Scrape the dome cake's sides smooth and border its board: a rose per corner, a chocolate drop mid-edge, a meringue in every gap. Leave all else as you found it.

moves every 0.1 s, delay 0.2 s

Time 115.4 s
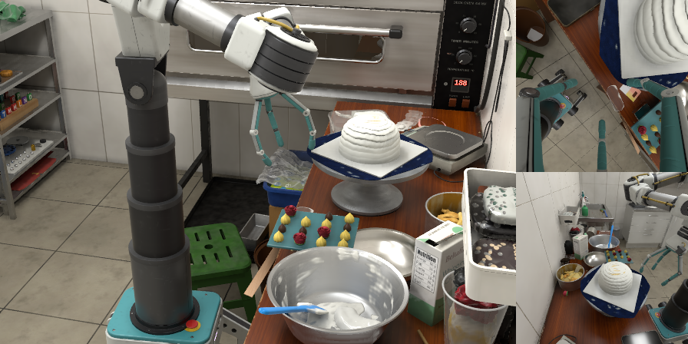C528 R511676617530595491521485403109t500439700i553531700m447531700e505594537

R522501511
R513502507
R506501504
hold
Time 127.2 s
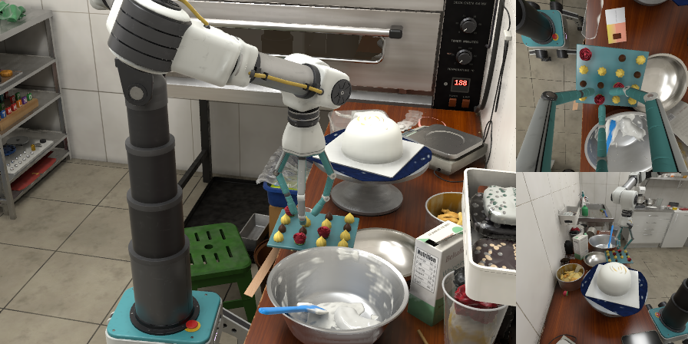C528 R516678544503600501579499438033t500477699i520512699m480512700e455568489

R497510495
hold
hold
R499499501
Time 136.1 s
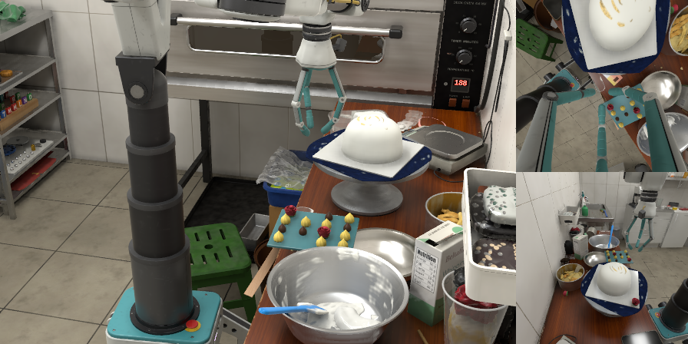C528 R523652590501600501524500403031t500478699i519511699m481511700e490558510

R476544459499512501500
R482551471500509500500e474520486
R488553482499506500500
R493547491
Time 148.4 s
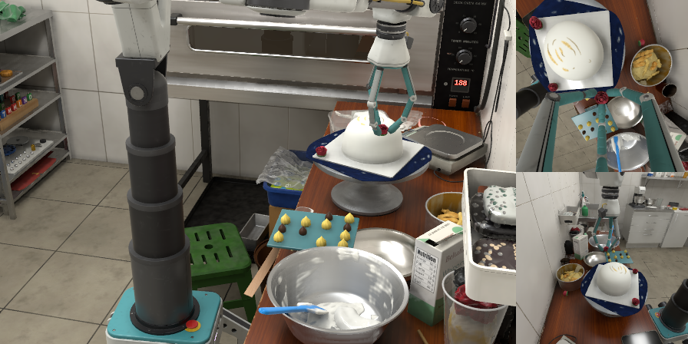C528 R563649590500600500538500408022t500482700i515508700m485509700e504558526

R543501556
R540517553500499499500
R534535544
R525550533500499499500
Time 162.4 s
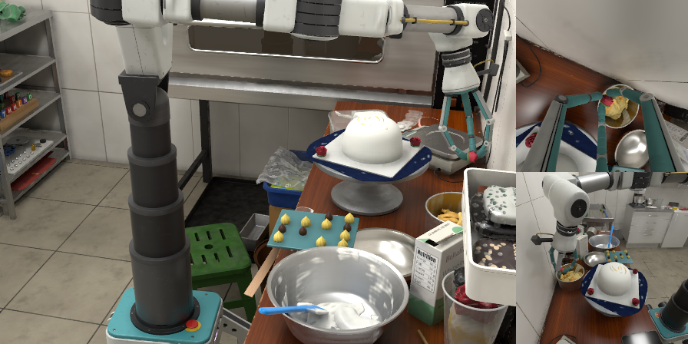C528 R613666593524595479467488407014t500495700i515508700m484509700e520579563

R439491467502473506500
R436494466502471505500
R435496467502470505500
R434497469502469504500
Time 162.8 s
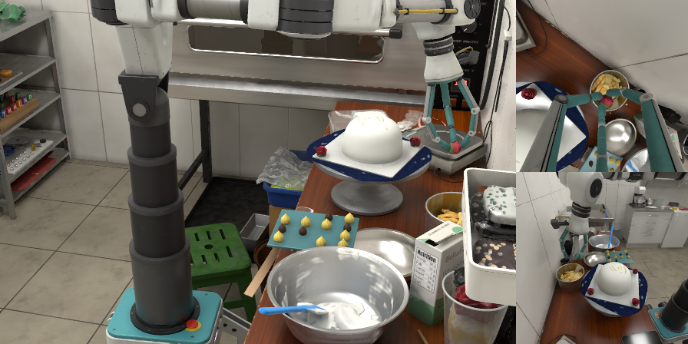C528 R598658584524596485489488401014t500495700i515508700m484509700e512573540

R433499472501469504500
R432501476502468503500
R431503481502468502500
R429506485502468501500e443504454
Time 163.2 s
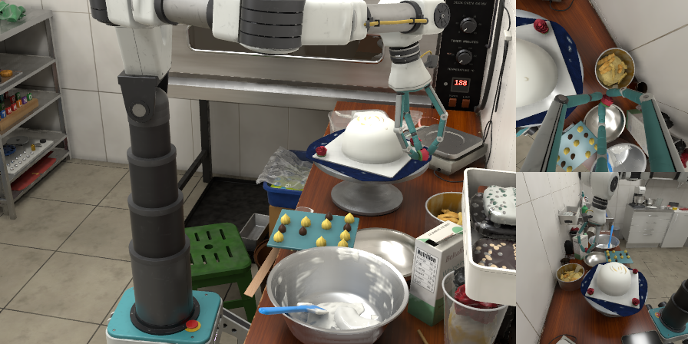C528 R577658574523597495524490403014t500495700i515508700m484509700e497572516

R429508491502468500500
R429510495502468500500
R429510498502467499500
R429512499502467498500
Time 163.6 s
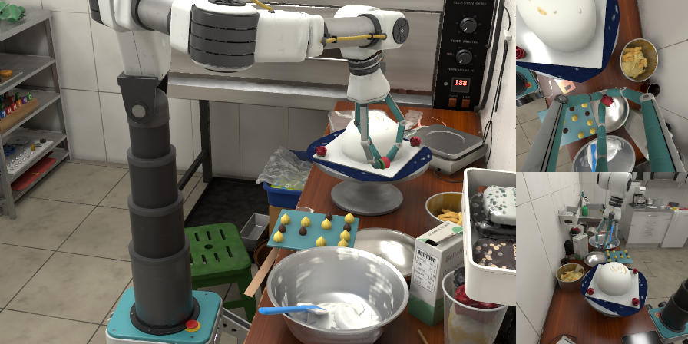C528 R555660568523597505557491418014t500495700i515508700m484509700e479573500

R429512499502467497500
R430514499503469496500
R438523499503472496500e439508483
R449534499502477496500e452508489
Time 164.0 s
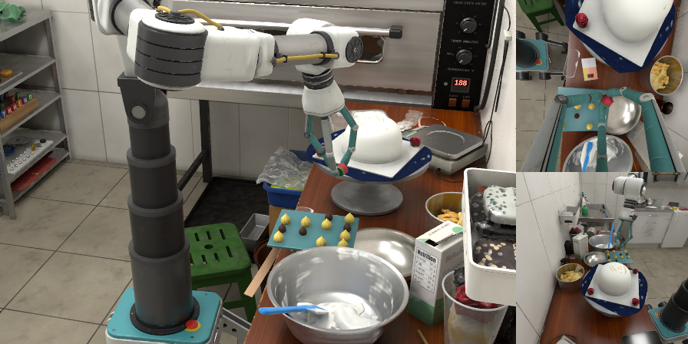C528 R531664568521596516583491444014t500495700i515508700m484509700e459576490

R467542500501485497500
R482545501501492499500
R493538502500497500500
R498530501
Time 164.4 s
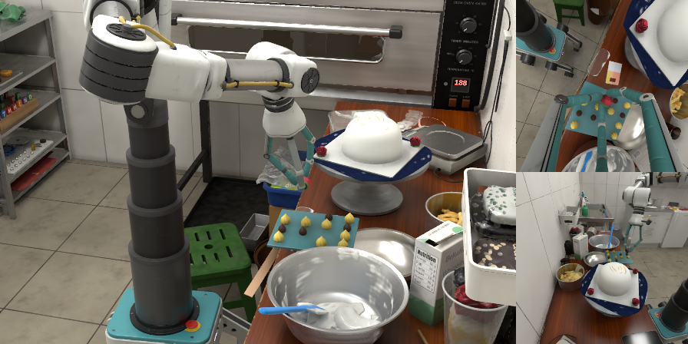C528 R514673567520595524594488469014t500495700i515508700m484509700e443579486

R499517502
hold
hold
hold
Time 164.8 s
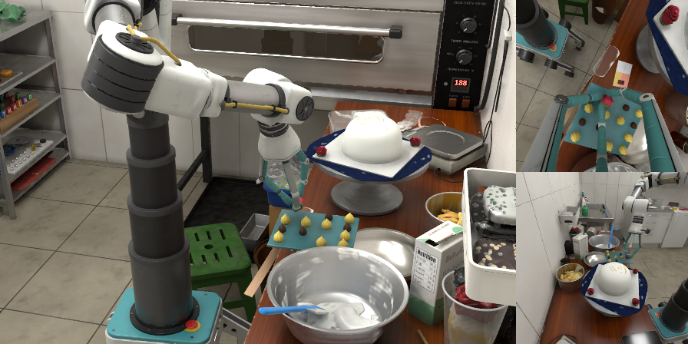C528 R512684567520595525595488472014t500495700i515508700m484509700e445582486

hold
hold
hold
R500499502
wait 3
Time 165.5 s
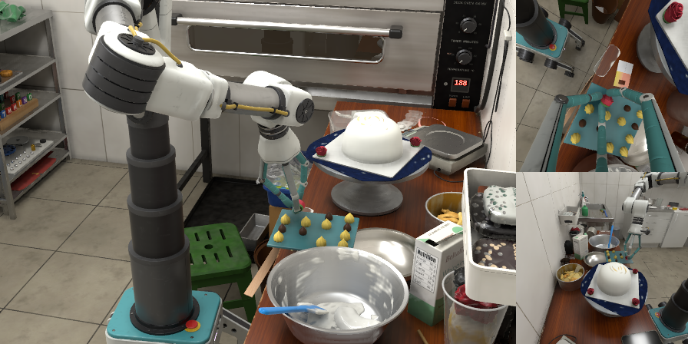C528 R512685567520595525595488471014t500495700i515508700m484509700e445583486

hold
R499502500
R499505500
R498507499
R498506500
R499504501
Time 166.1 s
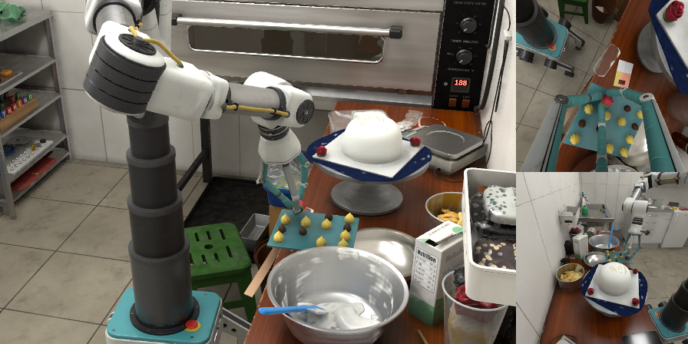C528 R512686567520595525595488471014t500495700i515508700m484509700e446583486

R499502501
hold
hold
hold
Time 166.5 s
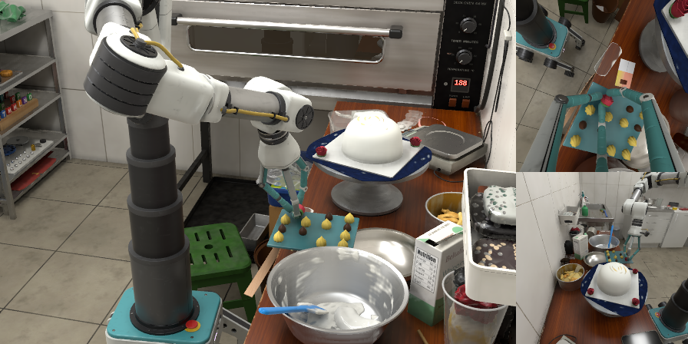C528 R512688567520595525595488471014t500495700i515508700m484509700e446583486

Ri495499499m506499499
Rt500501500i498500500m502500500
Rt500499500i501500500m499500500
Rt500498500i501501500m499500500
Rt500497500i502501500m498501500
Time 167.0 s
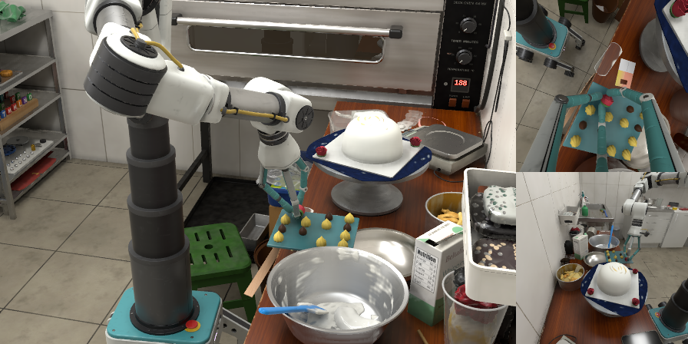C528 R512688567520595525595488471015t500495700i515508700m484509700e446583486

Rt500497500m498502500
Rt500493500i504503500m496503500
R499499502t500485500i507505499m493504499
Ri505503499m496503499
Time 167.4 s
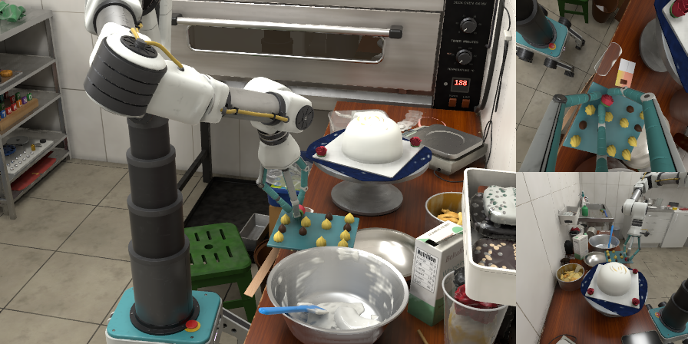C528 R512688567520595525595488471020t500492700i517509700m481510700e446583486

Ri501501500m499501500
Ri498499500m502499500
Ri497498500m504498500
Ri498499500
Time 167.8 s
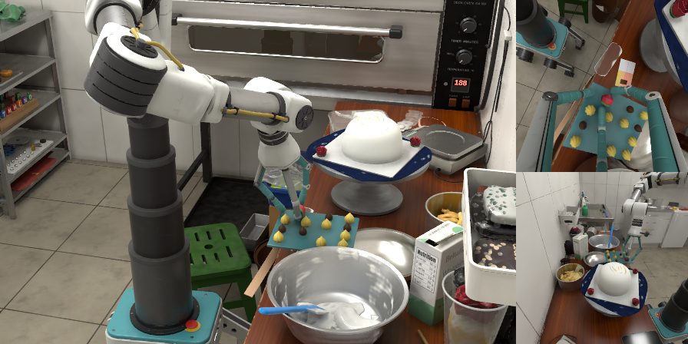C528 R512688567520595525595488471038t500477700i523513699m476514700e446583487

hold
Rm501499500
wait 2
R499489501t500496500i504502500m496502500
R499479501
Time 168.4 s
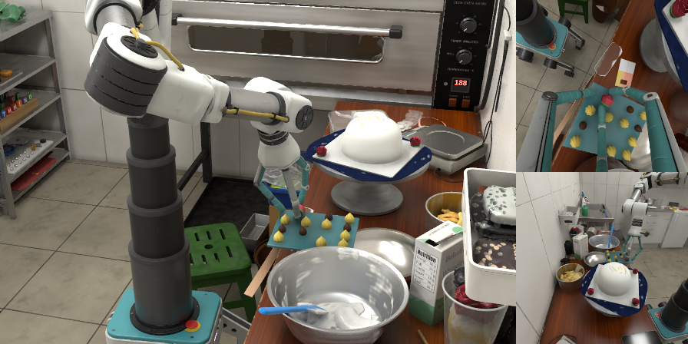C528 R512688567520595525595488471033t500477700i520511700m480511700e446583487

R500472502500502501500
R500472503499506502500t500499500
R502480505496517507500
R504489508493528511500e537494509
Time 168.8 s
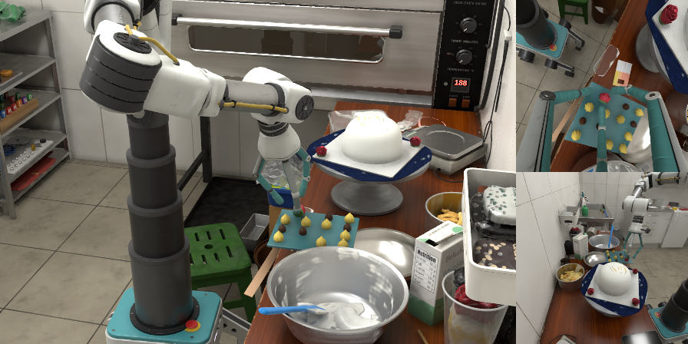C528 R512682567519595525595488470041t500473700i524513700m476513700e444582486

R506497511490539514500e556496516
R508500512487546514500e565499522
R507502512485550512500e567503528
R507502512483552510500
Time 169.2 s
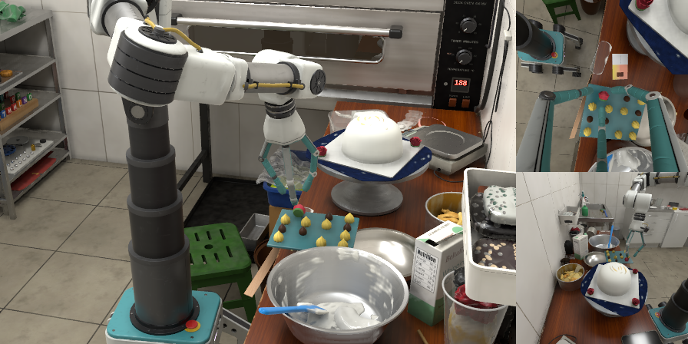C528 R513679568514598512582496443042t500473700i524514700m476514700e454580489

R507503512482552507500
R507503512481552504500
R507503512480551501500
R506503512479549498500
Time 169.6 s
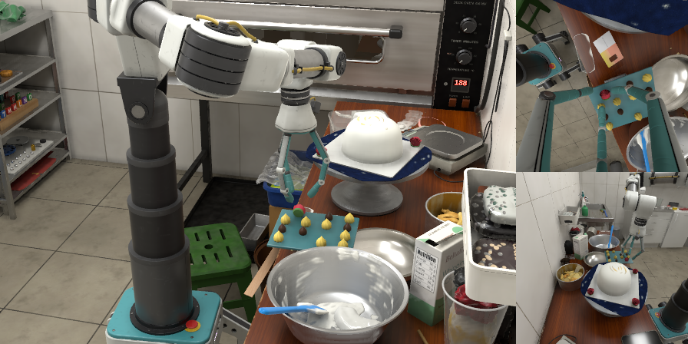C528 R515680570502599488538489408042t500473700i524514700m476514700e477582499

R506503511480542496500
R505502509483533496500
R503501506489521497500
R500500503
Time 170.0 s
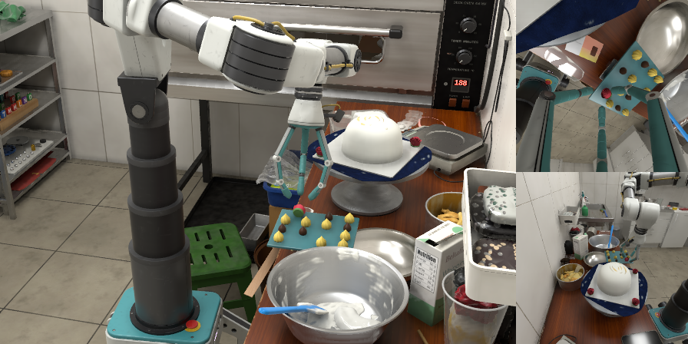C528 R517681572491594468487467406042t500473700i524514700m476514700e494586514

hold
hold
hold
hold
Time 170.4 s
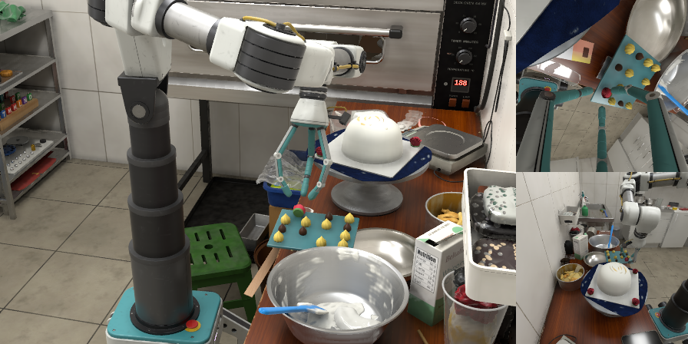C528 R517682573488592463474461412042t500473700i524514700m476514700e499588519

R498506499500497499500e499498499
R496513496499494499500e497501496
R496517494
R496517494
R498514495500499500500
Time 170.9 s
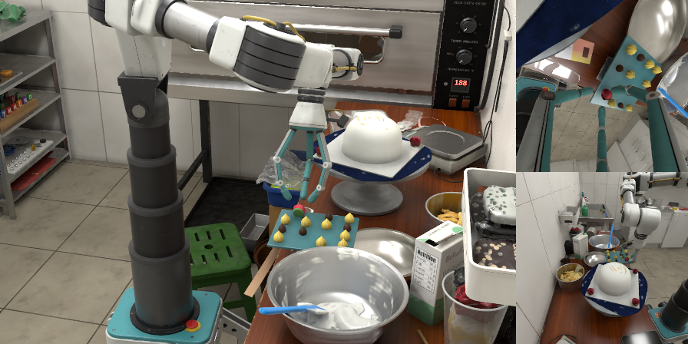C528 R517684572491592462477461411042t500473700i524514700m476514700e499588519

R498510496
R498506498
hold
hold
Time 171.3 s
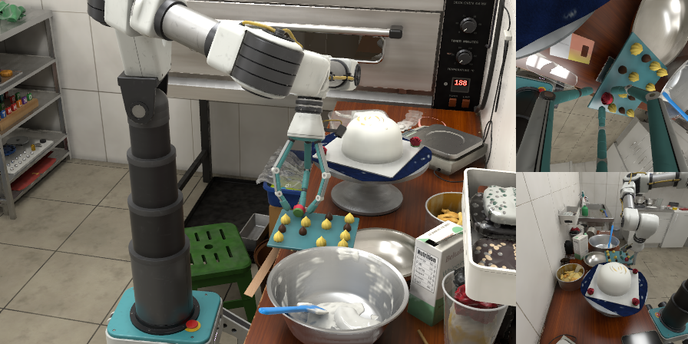C528 R516689570491592462479461411042t500473700i524514700m476514700e498590519

hold
hold
Ri498499500m502499500
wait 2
Ri498499500m502499500
hold
Ri498499500m502499500
Ri498499500m502499500
Rm502499500
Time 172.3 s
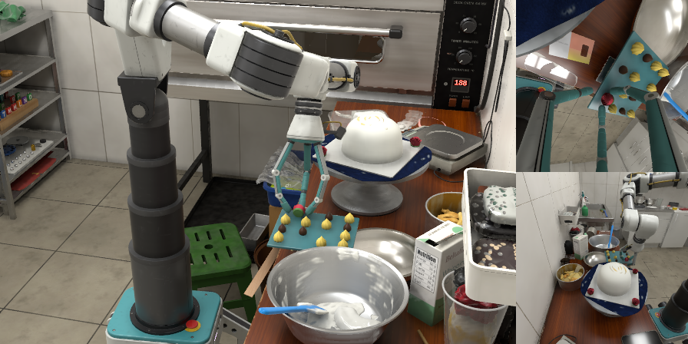C528 R516689569491592462479461411037t500473700i521512700m479512700e497590518

Ri498499500m502499500
Ri498499500m502499500
Ri498499500m502499500
Ri498499500m502499500
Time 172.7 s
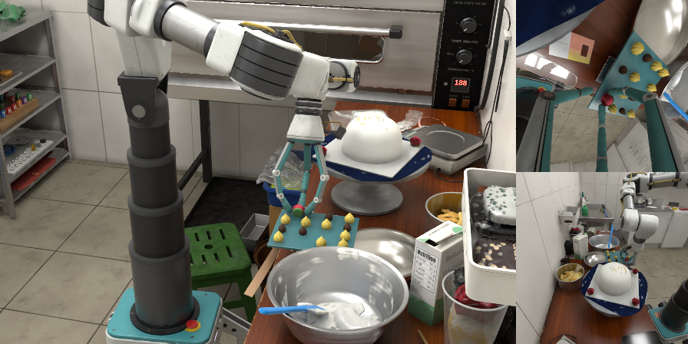C528 R516689569491592462479461411034t500473700i519511700m481511700e497590518

Ri498499500m502499500
Ri497499500m503499500
Ri498500500m502499500
Ri497500500
Rm503499500
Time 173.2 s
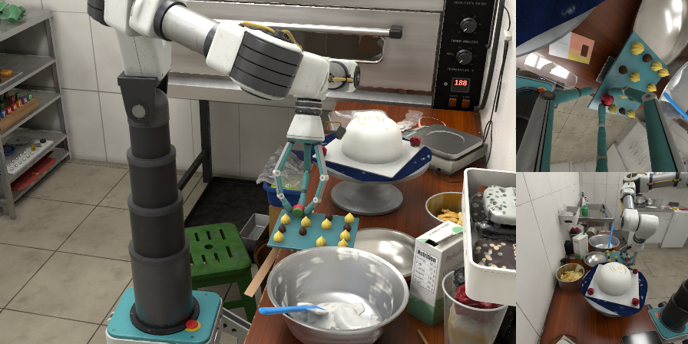C528 R516689569491592462479461411033t500473700i518510700m482510700e497590518

hold
Ri496499499m504499499
hold
hold
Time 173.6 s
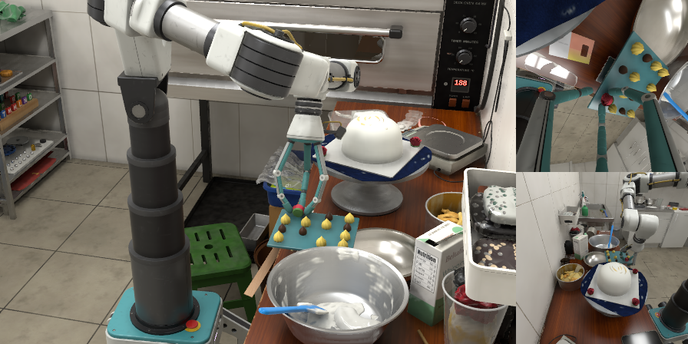C528 R516689569491592462479461411033t500473700i518511700m482510701e497590518

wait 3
R499498501
R499495501
R499485500
R499473499
R499459497
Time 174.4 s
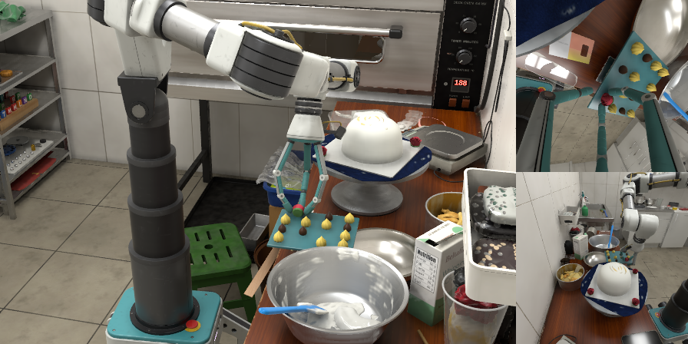C528 R516689569491592462479461411032t500473700i518510700m483510700e497590518

R499450497501500500500
R504450498504501498500
R509456500509502495500
R516468502514502492500
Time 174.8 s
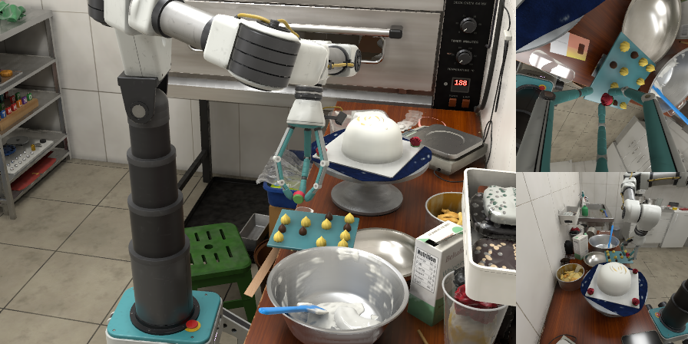C528 R516678569491592462479461410032t500473700i518510700m483510700e496585516

R521479504518503490500
R524486505520503489500
R526489506522504489500
R526490507522504489500
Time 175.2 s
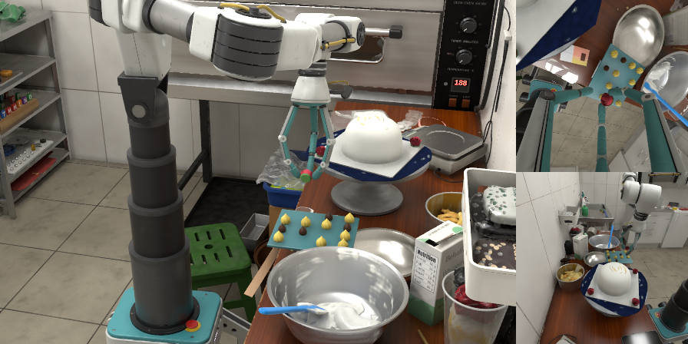C528 R521667569498597475474475407032t500473700i518510700m483510700e488579508

R526490507523504489500e461503475
R525491507523503489500
R526491507523503489500
R525492507523503489500
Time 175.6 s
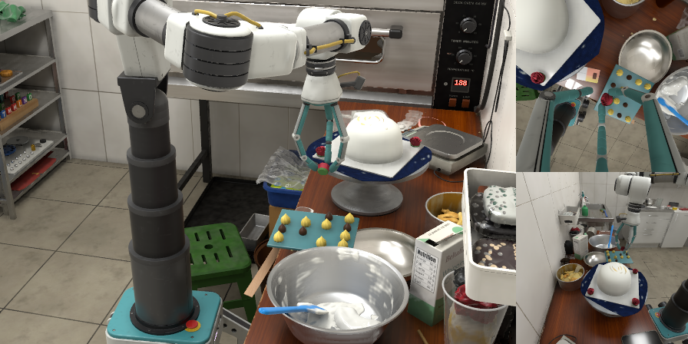C528 R530664573509600500469502405032t500473700i518510700m483510700e477580499

R526492507523504490500
R526492507523504490500
R526492507524504490500
R526493507524503490500
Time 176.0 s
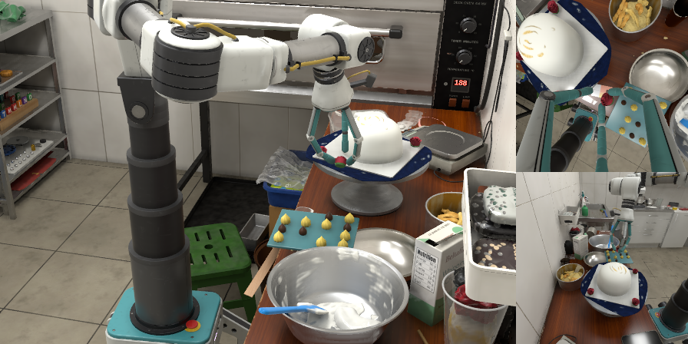C528 R540661577520595525467530410032t500473700i518510700m483510700e466582493

R526493507524503490500
R527494507524503491500
R527494507524503491500
R527494508524503491500
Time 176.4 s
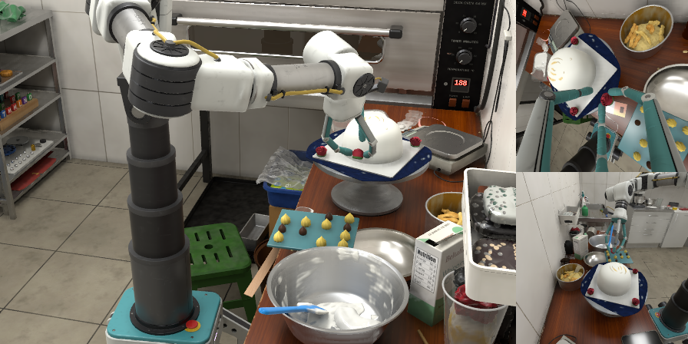C528 R549658581530582548469556423032t500473700i518510700m483510700e459587491

R527495508523503491500
R525500508522502492500
R522507507519502493500
R516521505515502495500
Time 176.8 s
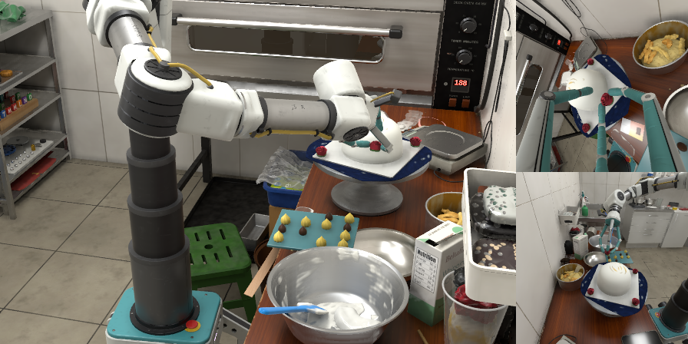C528 R559655584539564567473577442032t500473700i518510700m483510700e455595491

R510531504510502496500
R504534503e497528510
R501528503e497519507
R500517502e499510504
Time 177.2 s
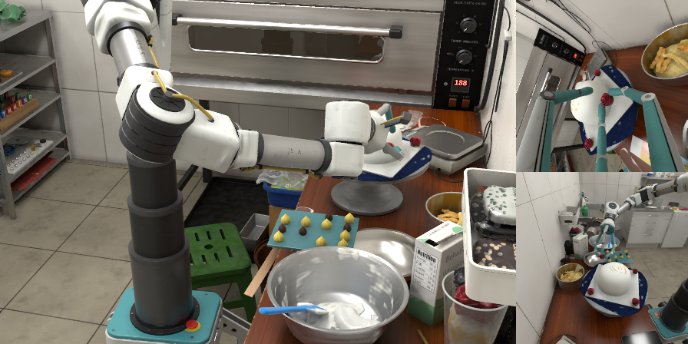C528 R565660586543548577476588458032t500473700i518510700m483510700e454607494

hold
hold
hold
hold
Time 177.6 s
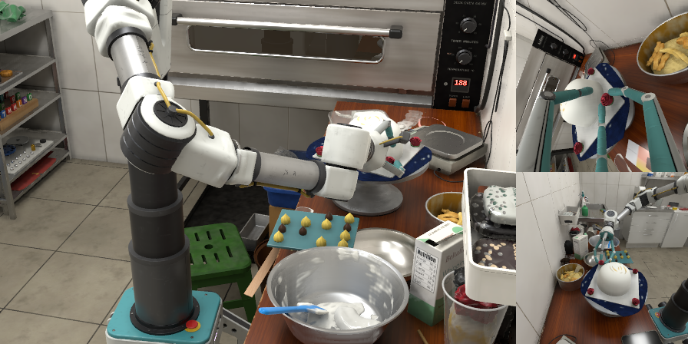C528 R566667587544546577477589460032t500473700i518510700m483510700e454612496

R499503501
R499507501
R499509501
R499507501
R499504501
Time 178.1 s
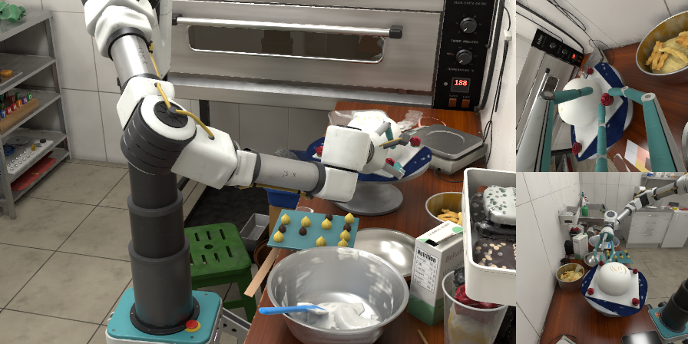C528 R566669587544546577477589460032t500473700i518510700m483510700e454612496

R499502501
hold
hold
hold
